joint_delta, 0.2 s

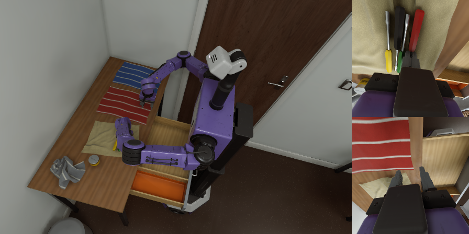R joints 67 50 102 118 38 113 -65, 422 -153 258, 0 -1 -100, -100 -8 0, 48. L joints 95 16 50 86 -64 -61 -6, 496 76 137, 0 0 -100, -100 -6 0, 5. Torso joints 844. Base. Camera 215 655 1365, 1 -58 -82, -97 -21 14

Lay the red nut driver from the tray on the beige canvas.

L500500500499500500500515 B500500500
